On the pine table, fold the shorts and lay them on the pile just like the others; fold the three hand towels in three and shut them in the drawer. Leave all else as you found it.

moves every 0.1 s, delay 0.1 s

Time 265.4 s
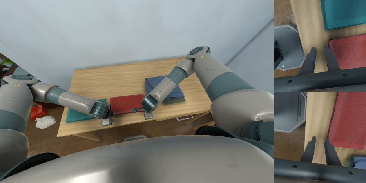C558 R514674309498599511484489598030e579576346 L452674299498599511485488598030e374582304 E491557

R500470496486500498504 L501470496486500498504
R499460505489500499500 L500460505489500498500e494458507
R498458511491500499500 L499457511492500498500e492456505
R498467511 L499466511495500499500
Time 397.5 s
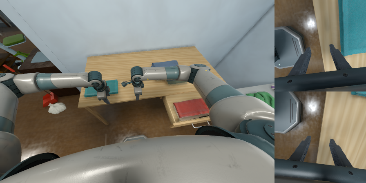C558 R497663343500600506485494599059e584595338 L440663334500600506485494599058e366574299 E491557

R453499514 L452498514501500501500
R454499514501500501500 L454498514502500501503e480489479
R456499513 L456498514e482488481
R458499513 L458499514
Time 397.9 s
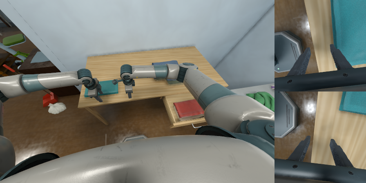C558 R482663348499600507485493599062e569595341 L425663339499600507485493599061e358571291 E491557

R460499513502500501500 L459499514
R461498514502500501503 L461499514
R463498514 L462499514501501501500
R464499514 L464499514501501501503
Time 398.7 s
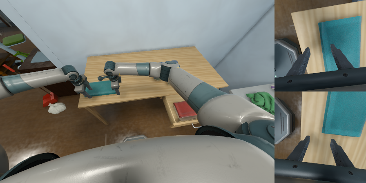C558 R458664356499600509485491599065e545593341 L401664348499600509485491599064e351567282 E491557

R474516513503500501500 L473516513
R477517512 L476517512503500501500
R483513508 L483513509502500501500
hold
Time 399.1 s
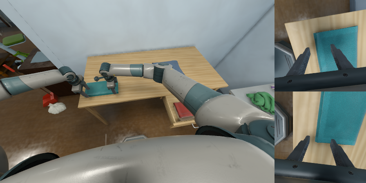C558 R450669361499599511485489598065e536594339 L393669352499599511485489598064e350568280 E491557

hold
R500499500501500501500 L500499500
hold
R501499499
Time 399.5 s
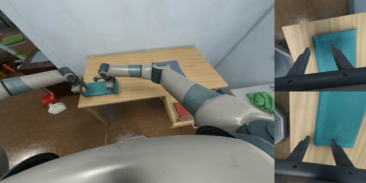C558 R448670362498599512485488598065e533594338 L391671353498599512486488598064e350569280 E491557

R501500499 L500500499
R501507499 L501506499
R501513499 L501513499e504504505
R501517499 L502517499
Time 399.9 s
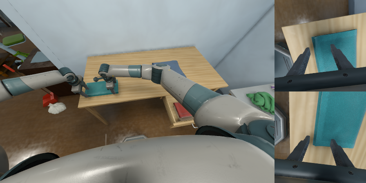C558 R448671362498599512485488598065e533594338 L391672353498599512485488598064e350569280 E491557

R501518499 L501518499
R501516500 L501516499
R501514499500500500495 L501514499500500500495
R501509500501500500500 L501509501501500500500
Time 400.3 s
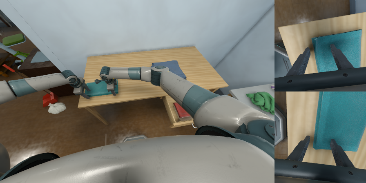C558 R448677362498599512485488598065e532597336 L391677353498599512485488598062e351571281 E491557

R501505502502500500494 L501504502502500500494
R501502503 L501501503
R501500504502500501494 L500500503502500501494
R500500505503500501500 L500500504503500501500
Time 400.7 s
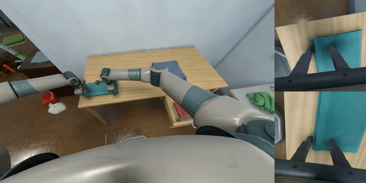C558 R448679362498599514485486598048e531598336 L391679354498599514485486598048e352573281 E491557

R500500505503500501491 L500500504503500501492
R500500505504500501500 L500500505504500501500
R501500504504500500496 L500500504504500500495
R501499504504500500500 L500500504504500500500
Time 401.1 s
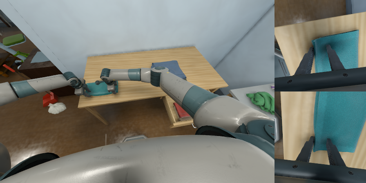C558 R447679364497599517485483597035e532598336 L391679356497598517486483597035e352573281 E491557

R501499505503500500493 L500499504503500500494
R501499505 L500499504
R501499505501500501494 L500499504501500501494
R500499505 L500499505
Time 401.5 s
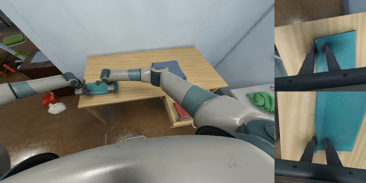C558 R447679366497598520485480597023e532598336 L391679357497598520485480597023e351573280 E491557

R501499504501500500490 L500499504500500501490
R500499504501500500490 L500499504500500500490
R501500503500500500493 L500499503500500500492
R501500503500500500493 L500500502500500500492
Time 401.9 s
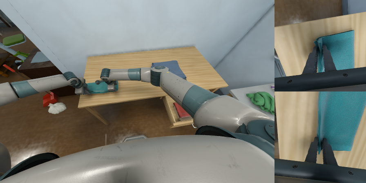C558 R447678367497598521485479597009e532597337 L390679359497598520486479597013e352574281 E491557

L500500501500500500493
L500500501500500500493
L500500500500500500494
hold
hold
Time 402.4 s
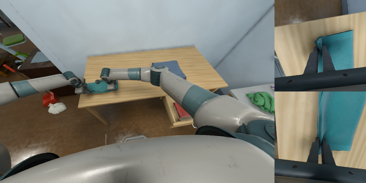C558 R447678368497598521485479597008e531597337 L390678359498598520486479597012e352574281 E491557

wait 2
R502493500 L500491500
R502483501499500500500 L500482501499500500500
R501475501498500500500 L500474502
R501470501 L500470501498500500500
R501467501498500499500 L501468501498500500500
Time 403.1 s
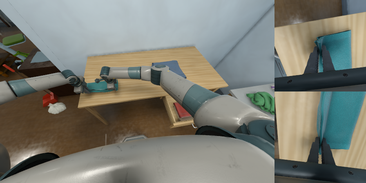C558 R447675368497598520485480597008e532595337 L390675359498598520486480597011e351572281 E491557

R501469500498500499500 L501468500498500500500
R501477500 L501477500
L501486500
hold
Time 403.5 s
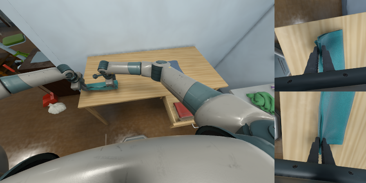C558 R447666368498598518485482597008e532590340 L390666360498598518486482597011e350567280 E491557

hold
R501498499 L501498499
hold
hold
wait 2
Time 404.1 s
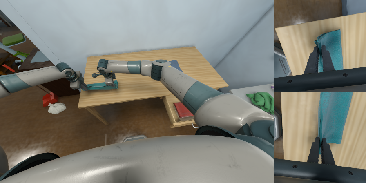C558 R447664368498598517485482597008e532590340 L390665360498598517486482597011e350567280 E491557

R502498500
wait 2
R503481496499500500500 L503481496499500500500e500490503
R504465493497500500500 L504464493497500500500e498481502
R505452490496500500500 L505451490496500500500
R508451487496500500500 L507450487496500500500
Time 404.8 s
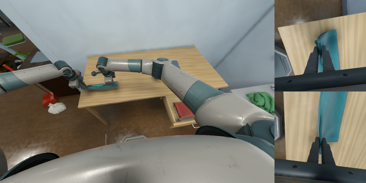C558 R448659367498599516485484598008e533588341 L391659359498599516486484598011e350565280 E491557

R509458484496500499500 L509458484496500500500
R511466482496500499500e507490505 L511466483496500499500
R513476480496500499500 L513476480496499500500
R517484477 L517484477
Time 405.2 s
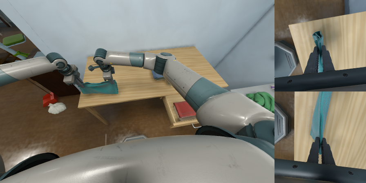C558 R450646363498599512485488598008e535582344 L393646355498599512486488598011e348558279 E491557

R523490474497500500500 L523490473497500500500
R529493470 L528492469
R534494467498500500500 L533493466498500499500
R537495465498500499500 L536495465e502500503
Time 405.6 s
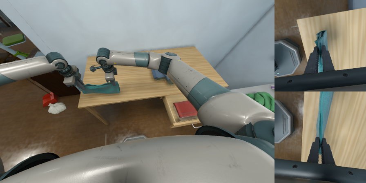C558 R457643355498600509485490598008e542582345 L400643347498600509485490598011e347557277 E491557

R539496466498500499500 L538496466498499499500e504499507
R539498468 L539497468
R540499472 L540498471499500500500
R540499475500500499500e534494503 L540499474500500500500
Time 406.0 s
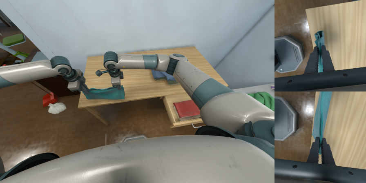C558 R468642345498600508485491599008e552585345 L411642337499600508485492598011e347557278 E491557

R541500477501500500500e536491503 L541500476501500500500
R542500478e537491502 L542500477502500500500
R544501479501499500500 L543501479
R545502480502499500500 L545501480502500501500
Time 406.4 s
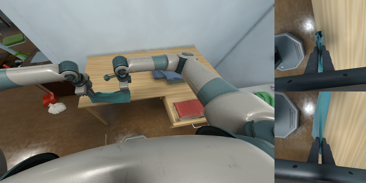C558 R480642338498600510485490598008e563583346 L424642329499600509485491598011e350558283 E491557

R547503482 L547502482502500501500
R548504483502500500500 L548503483503500500500
R550504485502500500500 L550504484503500500500
R548504486502500500500 L548504486503499500500
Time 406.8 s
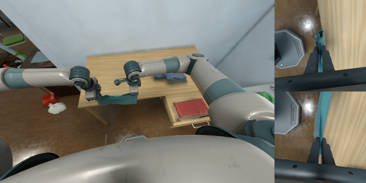C558 R494643333498599512485488598008e576584344 L437643324498599512485488598011e357562293 E491557

R536503490 L536503489e527509527
L521501494
R509500496
hold
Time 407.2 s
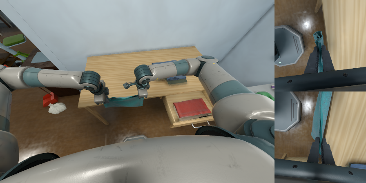C558 R504644330497599514485486598008e587584341 L448644321498599514484486598011e366565302 E491557

hold
hold
hold
hold
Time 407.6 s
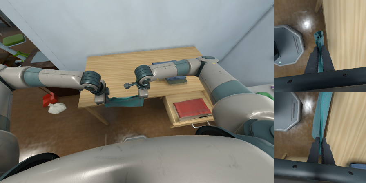C558 R505644330498599513484486598008e589584341 L448645321498599514484486598011e367565302 E491557

B500497500
B500491500
B500483500
B500475500
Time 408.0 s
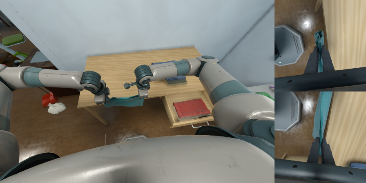C558 R506644330498599513484486598008e589584341 L449645321498599514484486598011e367565302 E491557

B500468500
B500462500
B500456500
B500450500
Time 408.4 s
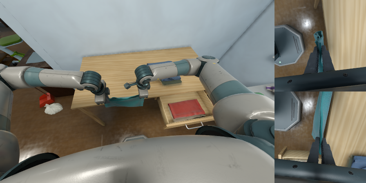C558 R505644330498599513484486598008e589584341 L449645321498599514484486598011e367565303 E491557

B500445501
B500441500
B500436500
B500433500
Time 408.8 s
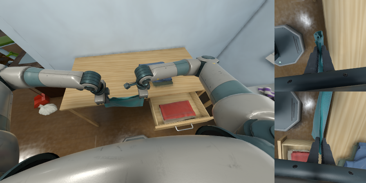C558 R505644330498599513484486598008e586584341 L449645321498599514484486598011e364565302 E491557

B500430500
B500428500
B500426500
B500426500
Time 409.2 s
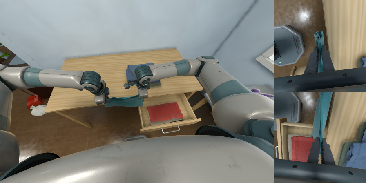C558 R505644330498599513484486598008e585584341 L448645321498599514484486598011e363565302 E491557

B500426500
B500427500
B500429500
B500432500
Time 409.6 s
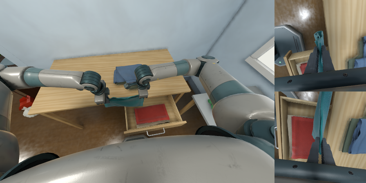C558 R505644330498599513484486598008e584584341 L448645321498599514484486598011e363565302 E491557

B500435500
B500438500
B500442500
B500448500
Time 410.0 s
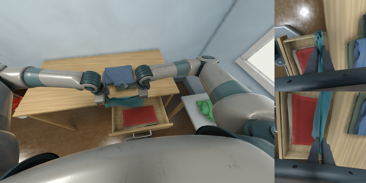C558 R505644330498599513484486598008e585584341 L448645321498599514484486598011e363565302 E491557

B500454500
B500459500
B500466500
B500473500
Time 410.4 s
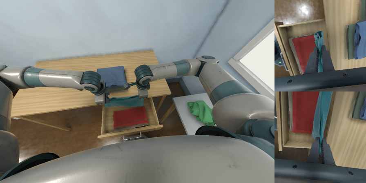C558 R505644330498599513484486598008e586584341 L448644321498599514484486598011e364565302 E491557

B500480500
B500487500
B500494500
hold
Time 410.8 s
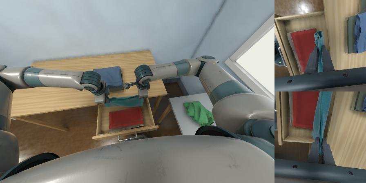C558 R505644330497599513484486598008e587584341 L448644321498599514484486598011e365565302 E491557

hold
hold
hold
hold
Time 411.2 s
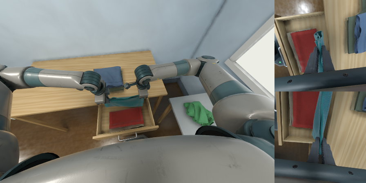C558 R505644330498599513484486598008e589584341 L448645321498599514484486598011e367565302 E491557

R497512502504500501500 L497511502504500501500
R492524505507500501500 L492524504507500501500
R490535507510499501500 L490534505510500502500
R490538508511499502500 L491537506511499502500
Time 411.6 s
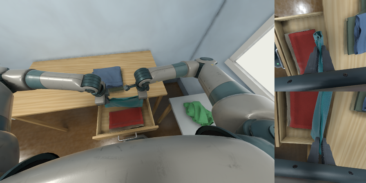C558 R504649331497598517484483597008e587586341 L447649322497598517484482597011e366567302 E491557

R494539507511499502500 L494538505511499502500
R498539506510500502500 L497538505510500502500
R500537505509500502500 L500538504509500501500
R500536503508500502500 L500536503508500501500
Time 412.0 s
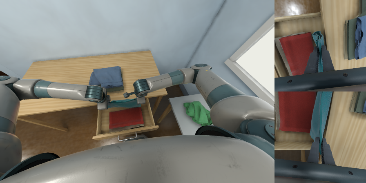C558 R502661334495596528484472595008e586594338 L445661324495596528484472595011e366577298 E491557

R501532497507500501500 L501532497507500501500
R501528490506500501500 L501528490506500501500e504523493
R502525481 L502525482505500501500
R503524475504500501500 L503523475504500501500
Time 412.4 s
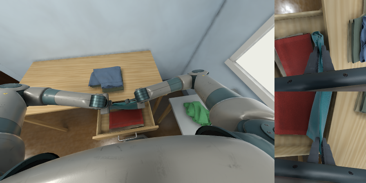C558 R502671333494594534485465592008e587601334 L445671323494594534485465592011e367586296 E491557

R504525469502500500500 L504525469502500500500
R505527466500500500500 L505528466500500500500
R505529464498500500500 L505530464498500500500
R505531463497500500500e499521484 L505530464498500500500
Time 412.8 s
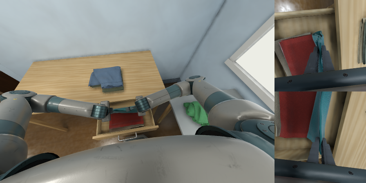C558 R503679324494593536485464592008e586609329 L446679315494593536485464592011e369593293 E491557

R505531465497500499500 L504530465497500499500
R505530467496500499500 L504530467496500499500
R504528470495500499500 L503528470495500499500e504516491
R503525474495500499500 L503525473495500499500
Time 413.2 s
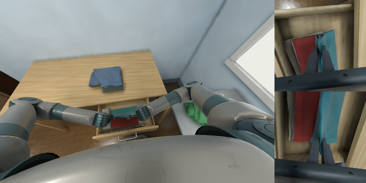C558 R504689314495594533485467593008e585616324 L447689304495594532485467593011e370602288 E491557

R503521477495500499500 L503520477495500499500
R503517481494500499500 L503517481494500499500
R502513485494500499500 L502513485494500499500
R502510489494500500500 L502510489494500499500
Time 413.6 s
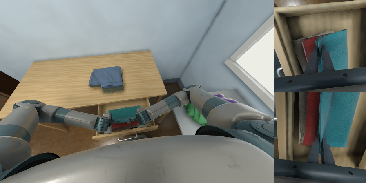C558 R505696307496596527484473595008e585620321 L448696297495596527484472595011e371605286 E491557

R501506493 L501506492
R501503496497500500500 L501503496497500500500
hold
hold
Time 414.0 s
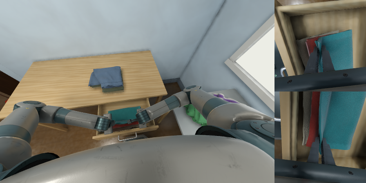C558 R505698305496597523484477596008e586620320 L449698295496597523484477596011e371606286 E491557

R501499499 L500499499
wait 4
L499500499
hold
hold
hold
